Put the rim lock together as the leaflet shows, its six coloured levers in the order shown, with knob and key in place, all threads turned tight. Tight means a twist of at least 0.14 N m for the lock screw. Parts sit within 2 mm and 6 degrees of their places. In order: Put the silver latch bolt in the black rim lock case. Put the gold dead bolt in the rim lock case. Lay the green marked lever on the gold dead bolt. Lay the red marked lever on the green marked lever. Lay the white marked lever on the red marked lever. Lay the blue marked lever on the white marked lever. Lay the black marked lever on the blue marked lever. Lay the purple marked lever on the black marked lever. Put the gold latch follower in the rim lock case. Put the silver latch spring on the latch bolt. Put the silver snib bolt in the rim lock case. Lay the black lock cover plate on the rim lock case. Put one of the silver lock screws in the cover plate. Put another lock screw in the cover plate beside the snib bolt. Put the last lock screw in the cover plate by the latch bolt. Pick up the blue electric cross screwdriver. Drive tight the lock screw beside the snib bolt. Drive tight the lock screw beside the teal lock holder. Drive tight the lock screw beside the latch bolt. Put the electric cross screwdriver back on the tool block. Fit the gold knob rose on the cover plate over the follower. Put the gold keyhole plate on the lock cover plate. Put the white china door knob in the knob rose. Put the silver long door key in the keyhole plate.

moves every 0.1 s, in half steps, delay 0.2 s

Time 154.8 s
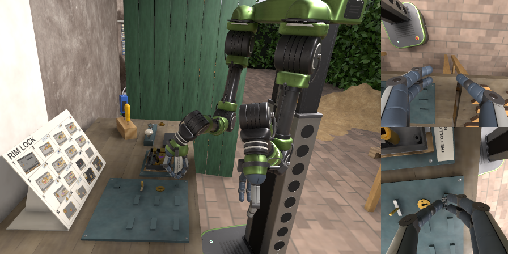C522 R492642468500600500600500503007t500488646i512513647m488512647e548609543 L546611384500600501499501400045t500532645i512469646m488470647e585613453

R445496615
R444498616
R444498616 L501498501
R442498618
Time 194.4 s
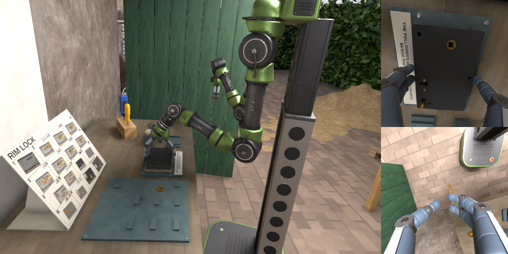C522 R549611659501600500481500402016t500483646i512516647m488516646e585613591 L472646512500600501400500497116t500566645i512434646m488434647e565613475

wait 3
L502470501
L502448501
L502450501
L503472499
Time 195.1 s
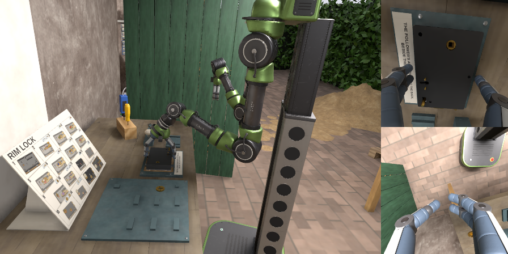C522 R549611659501600500481500402016t500483646i512516647m488516646e585613591 L472643512500600501400500497119t500568645i512432646m488432647e564613475

hold
hold
hold
hold
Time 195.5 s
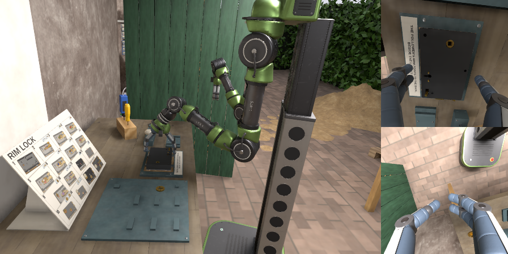C522 R549611659501600500481500402016t500483646i512516647m488516646e585613591 L472639512500600501400500497119t500569645i512432646m488432647e563613476

Lt500501500
Lt500503500i500497500m500497500
Lt500505500i500495500m500495500
Lt500506500i500494500m500494500
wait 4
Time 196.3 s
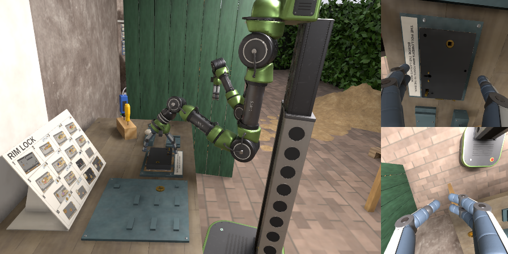C522 R549611659501600500481500402016t500483646i512516647m488516646e585613591 L472639512500600501400500497126t500575645i512426646m488426646e563613476

L501488498
L501476498t500495500i500505500m500505500
L499460504t500487500i500513500m500512500
L498456512i500513500m500512500
L494462525t500488500i500512500m500511500
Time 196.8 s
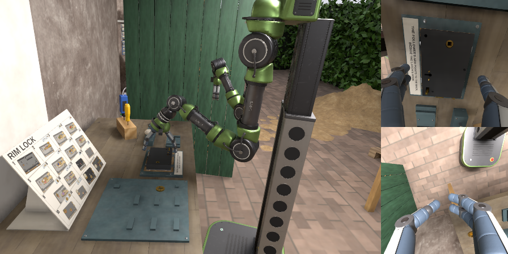C522 R549611659501600500481500402016t500483646i512516647m488516646e585613591 L472636512500600501400500497122t500570646i512431647m488431647e561613477

L493476537t500488500i500512500m500511500
L490488545501500503500t500488500i500512500m500511500
L489496549t500488500i500512500m500511500
L486498550501500504500t500488497i500512496m500511499
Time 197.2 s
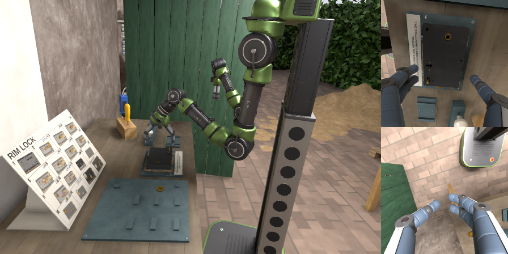C522 R549611659501600500481500402016t500483646i512516647m488516646e585613591 L471631517500600501400500497091t500555646i512447647m488446647e556613479

L486500550t500488492i500512491m500512494
L486498550t500487487i500513486m500512490
L489498549499500502500t500488487i500512488m500513486
L489498549t500489491i500511492m500511489
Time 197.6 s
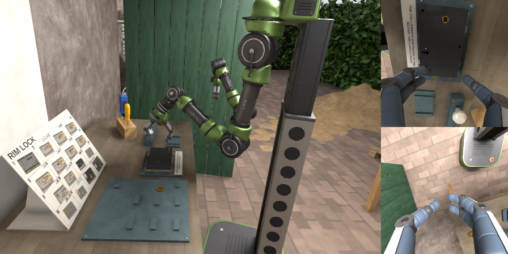C522 R549611659501600500481500402016t500483646i512516647m488516646e585613591 L468631526498600501400498497060t500539639i512463638m488461642e552612483

L488500551501500504500t500489495i500510496m500510493
L486500550t500491498i500510499m500509497
L488498551t500489499m500511499
L487498548501500503500t500495500i500505500m500505500
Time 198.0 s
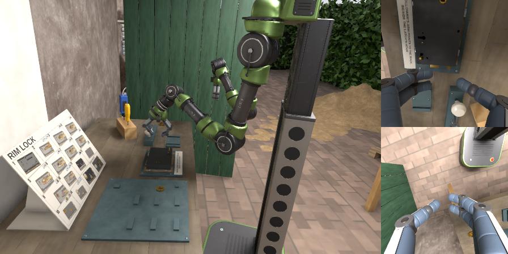C522 R549611659501600500481500402016t500483646i512516647m488516646e585613591 L466631535496600501400496497034t500526630i512476630m488473631e548611487

L489498549t500495500i500505500m500505500
L487498548499500504500t500499499i500502499m500501499
L488498551t500493497i500505498m500506498
L488500551t500499500i500501500m500501500
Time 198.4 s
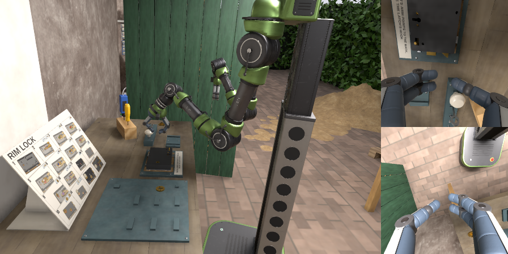C522 R549611659501600500481500402016t500483646i512516647m488516646e585613591 L463631544495600501400495497021t500519629i512482630m488480630e544610492

L488498551501500503500t500494497i500505498m500504498
L487498548t500502502i500500501m500500501
L487498548501500504500
L487500548
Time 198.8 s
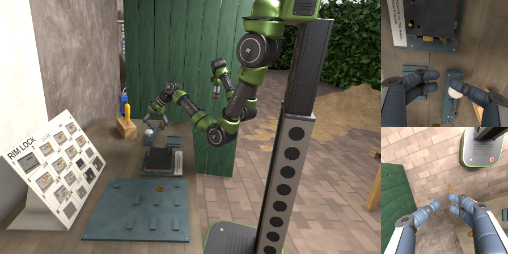C522 R549611659501600500481500402016t500483646i512516647m488516646e585613591 L461631553494600500400494497014t500515627i512485629m488483629e540608498

L488498551m500500501
L488498551501500503500
L487498548501500504500
L487498548
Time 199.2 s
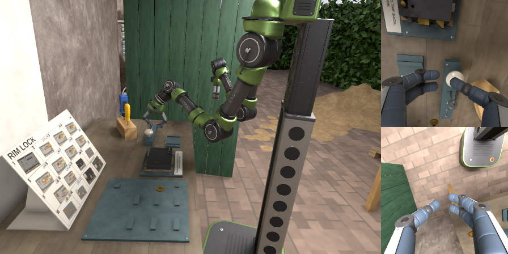C522 R549611659501600500481500402016t500483646i512516647m488516646e585613591 L458631562492600500400492497018t500518630i512484630m488483631e536605503

L489498549
L486498550501500503500
L487498548
L487498548501500504500
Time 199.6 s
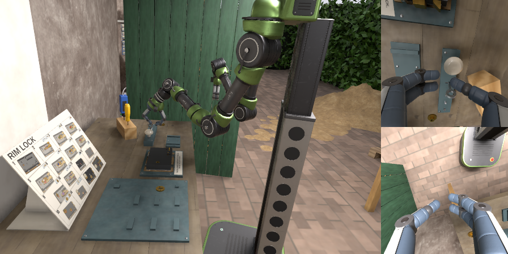C522 R549611659501600500481500402016t500483646i512516647m488516646e585613591 L456631571491600500400491496018t500518630i512484630m488483631e533602509

L489498549
L489498549
L487498548501498503500
L487498548
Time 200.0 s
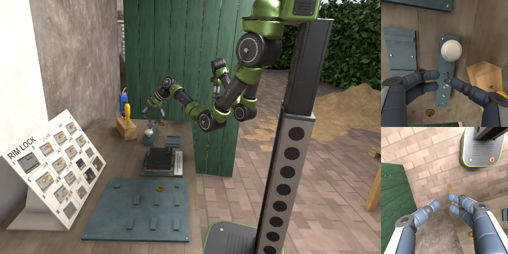C522 R549611659501600500481500402016t500483646i512516647m488516646e585613591 L453631580489599500401489496018t500518630i512484630m488483631e530599515

L487500548501500504500
L487498548
L490502547
L492516539499500502500
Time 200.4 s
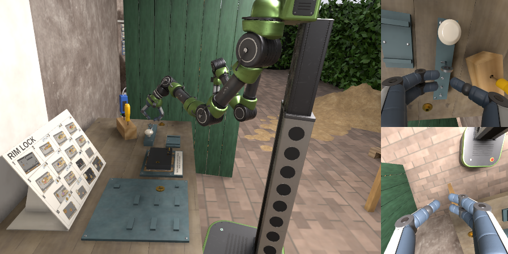C522 R549611659501600500481500402016t500483646i512516647m488516646e585613591 L451631589487599500401487496018t500518630i512484630m488483631e527594522

L493534529
L495556517
L498568506
L502562501
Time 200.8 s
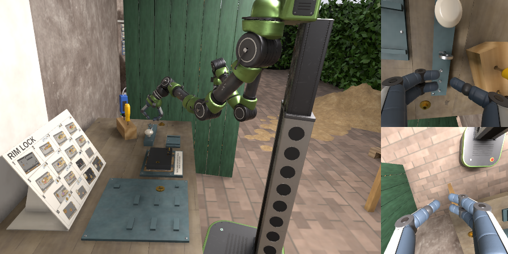C522 R549611659501600500481500402016t500483646i512516647m488516646e585613591 L449636595487599499401487496018t500518630i512484630m488483631e525590526

L503546497
L503526497
hold
L501502498
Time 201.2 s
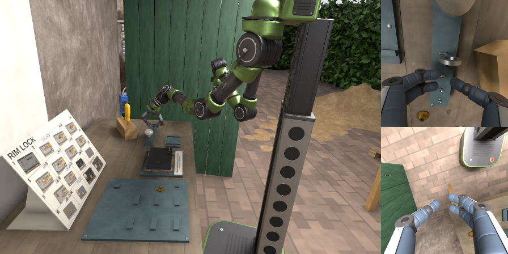C522 R549611659501600500481500402016t500483646i512516647m488516646e585613591 L449646595487599499401487496018t500518630i512484630m488483631e525590526

hold
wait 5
L501498498t500495500i500505500m500505500
L500500500
L497502501t500495500m500505500
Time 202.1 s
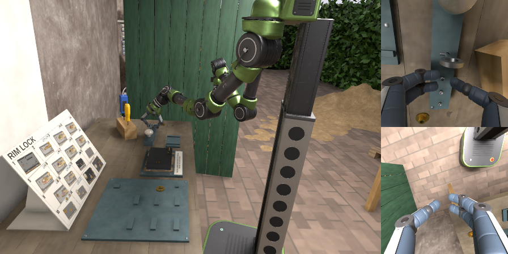C522 R549611659501600500481500402016t500483646i512516647m488516646e585613591 L449646595487599499401487496017t500518630i512484630m488483631e525590526

L495502503t500495500i500505500m500505500
L494504505t500495500i500505500m500505500
L494504505t500495500i500505500m500505500
L494506505t500495500i500505500m500505500
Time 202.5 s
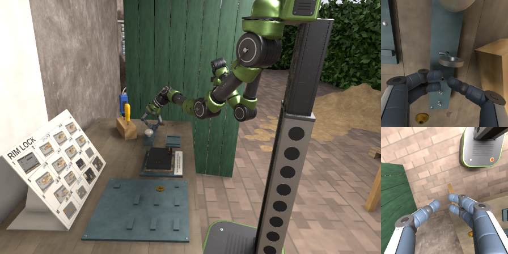C522 R549611659501600500481500402016t500483646i512516647m488516646e585613591 L448647596487599499401487496005t500512630i512490630m488489631e525589527

L495504503501500503500t500499500i500501500m500501500
L495504503t500498499i500501500m500501499
Li500501500m500502499
L500504500t500498499m500502499
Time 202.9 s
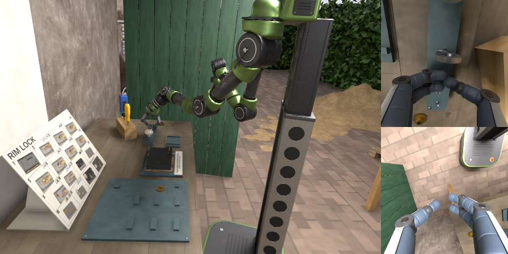C522 R549611659501600500481500402016t500483646i512516647m488516646e585613591 L447648597486599500401486496000t500507630i512494630m488493631e524588528

L501506498
L501508498
L501508498
L503510497
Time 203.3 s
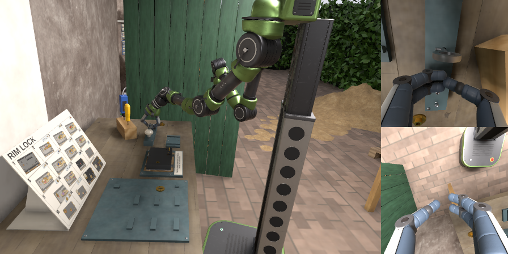C522 R549611659501600500481500402016t500483646i512516647m488516646e585613591 L447649597486599500401486496000t500506629i512495631m488495630e523587529

L503510497
L503508497
L501506498
L501502498
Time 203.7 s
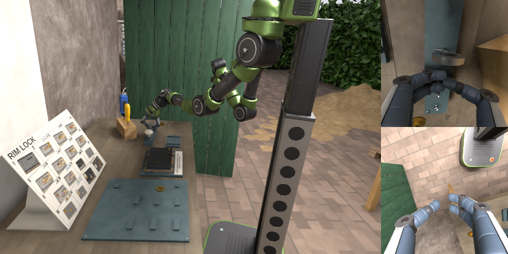C522 R549611659501600500481500402016t500483646i512516647m488516646e585613591 L447651597486599500401486496000t500506629i512495631m488495630e523587529

hold
hold
hold
hold
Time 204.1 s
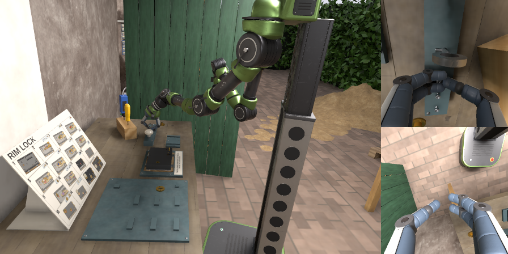C522 R549611659501600500481500402016t500483646i512516647m488516646e585613591 L447651597486599500401486496000t500506629i512495630m488495630e523587529

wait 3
L501500496
L501498496
L501496496
L501492496
L501490496
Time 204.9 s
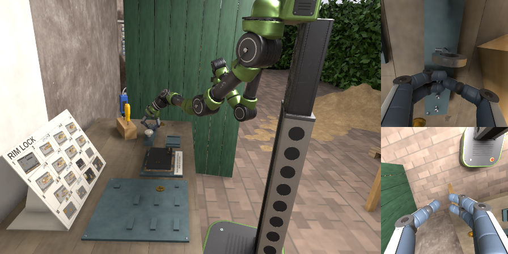C522 R549611659501600500481500402016t500483646i512516647m488516646e585613591 L447651597486599500401486496000t500506629i512495630m488495630e523587529

L501490496
L503492497
hold
hold
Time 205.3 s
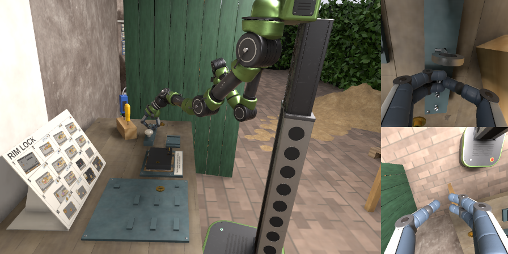C522 R549611659501600500481500402016t500483646i512516647m488516646e585613591 L447650597486599500401486496000t500506629i512495631m488495630e523587528

hold
L501494498
L501490498
L501484498
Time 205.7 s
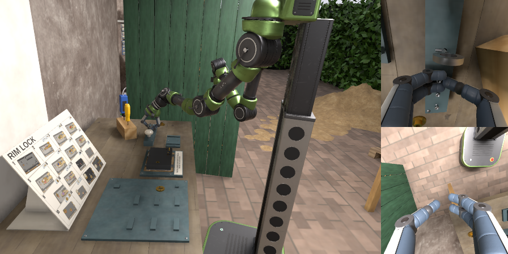C522 R549611659501600500481500402016t500483646i512516647m488516646e585613591 L447650597486599500401486496000t500506629i512495631m488495630e524588528

L501478496
L501474496
L501472496
L501470498
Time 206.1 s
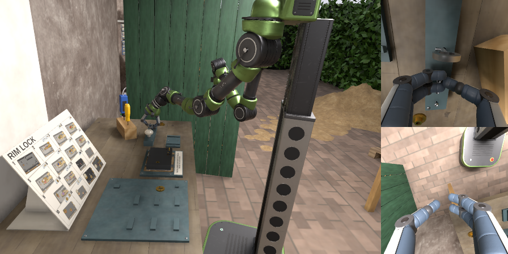C522 R549611659501600500481500402016t500483646i512516647m488516646e585613591 L447647597486599500401486496000t500506629i512495631m488495630e524588528

L501470498
L503470499
L503470499
L503470499
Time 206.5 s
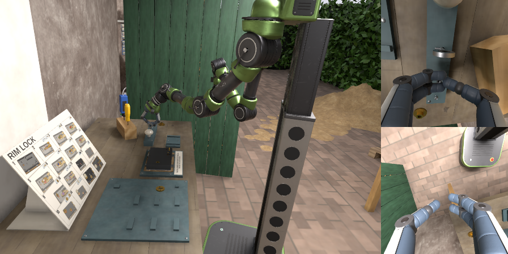C522 R549611659501600500481500402016t500483646i512516647m488516646e585613591 L447642597486599500401486496000t500506629i512495631m488495630e524588528

L501470496
L501470498
L501470496
L501470498
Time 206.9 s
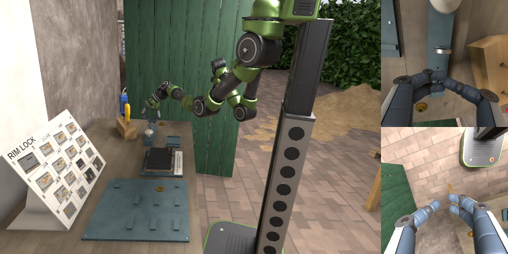C522 R549611659501600500481500402016t500483646i512516647m488516646e585613591 L447638597486599500401486496000t500506629i512495631m488495630e524588528

L501470498
L501470498
L501470496
L503470497
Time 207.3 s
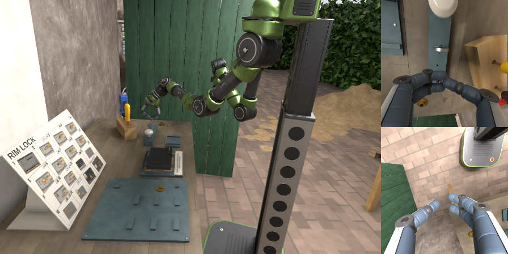C522 R549611659501600500481500402016t500483646i512516647m488516646e585613591 L447633597486599500401486496000t500506629i512495631m488495630e524588528

L504472495
L508474482500498500500
L512478462500494500500
L521484431500490500500
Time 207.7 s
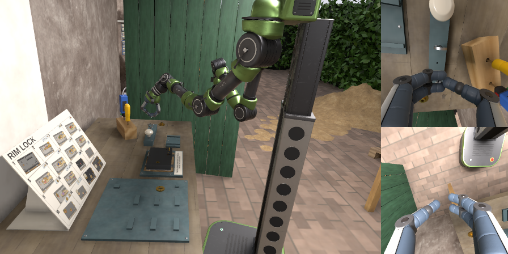C522 R549611659501600500481500402016t500483646i512516647m488516646e585613591 L447628597486599500401486496000t500506629i512495631m488495630e524588528

L532490405500486500500
L538496384500484500500
L543498377501482498500
L542500373499482497500
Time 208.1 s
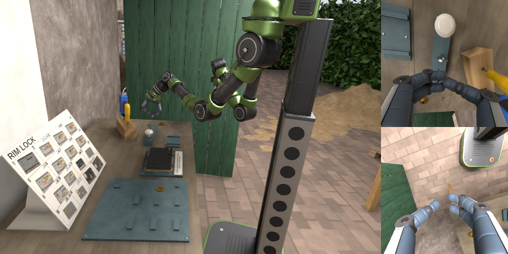C522 R549612659501600500481500402016t500483646i512516647m488516646e585613591 L451626585485599499402485490000t500506629i512495631m488495630e528596519

L542500373498482499500
L542500371498482499500
L542500371498480499500
L542498371498480499500
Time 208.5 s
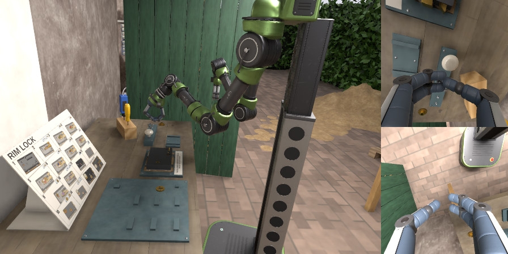C522 R549611659501600500481500402016t500483646i512516647m488516646e585613591 L458626564486599498403486480000t500506629i512495631m488495630e536605506

L542498371498480499500
L542500371500482500500
L542500371500482500500
L542500373500482500500
